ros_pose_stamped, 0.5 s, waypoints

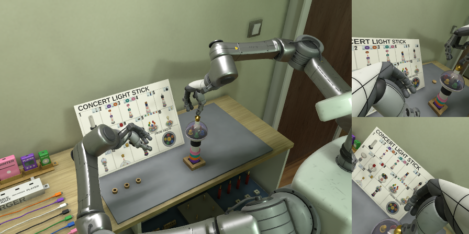R 628 3 274, 0 0 -100, 100 10 0, 25, tips 15 30 134, 26 72 136, 7 71 135, -11 44 71. L 622 216 215, -29 -65 -71, -91 41 0, 29, tips 15 -28 134, 26 -73 135, 6 -73 135, -11 -44 71. Base. Camera -137 686 986, 64 -50 -59, -60 -80 3
right_pose: {position: {x: 0.6275, y: 0.0026, z: 0.2745}, orientation: {x: -0.671, y: -0.741, z: 0.001, w: 0.001}}
right_gripper: {position: 0.0250}
right_thumb: {thumb_x: 0.0152, thumb_y: 0.0303, thumb_z: 0.1343}
right_index: {index_x: 0.0261, index_y: 0.0716, index_z: 0.1358}
right_middle: {middle_x: 0.0071, middle_y: 0.0714, middle_z: 0.1353}
right_ring: {ring_x: -0.0105, ring_y: 0.0436, ring_z: 0.0713}
left_pose: {position: {x: 0.6218, y: 0.2159, z: 0.2145}, orientation: {x: 0.503, y: -0.775, z: 0.210, w: 0.320}}
left_gripper: {position: 0.0291}
left_thumb: {thumb_x: 0.0149, thumb_y: -0.0281, thumb_z: 0.1338}
left_index: {index_x: 0.0261, index_y: -0.0734, index_z: 0.1354}
left_middle: {middle_x: 0.0064, middle_y: -0.0735, middle_z: 0.1349}
left_ring: {ring_x: -0.0108, ring_y: -0.0436, ring_z: 0.0709}
base: {forward: 0.0000, left: 0.0000, turn_left: 0.000}

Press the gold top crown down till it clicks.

right_pose: {position: {x: 0.6269, y: 0.0029, z: 0.2603}, orientation: {x: -0.672, y: -0.741, z: 0.001, w: 0.001}}
right_thumb: {thumb_x: 0.0151, thumb_y: 0.0304, thumb_z: 0.1340}
right_index: {index_x: 0.0261, index_y: 0.0717, index_z: 0.1358}
right_middle: {middle_x: 0.0071, middle_y: 0.0713, middle_z: 0.1353}
right_ring: {ring_x: -0.0105, ring_y: 0.0434, ring_z: 0.0708}
left_pose: {position: {x: 0.6212, y: 0.2159, z: 0.2149}, orientation: {x: 0.503, y: -0.775, z: 0.209, w: 0.320}}
left_gripper: {position: 0.0294}
left_thumb: {thumb_x: 0.0146, thumb_y: -0.0282, thumb_z: 0.1338}
left_ring: {ring_x: -0.0107, ring_y: -0.0436, ring_z: 0.0710}
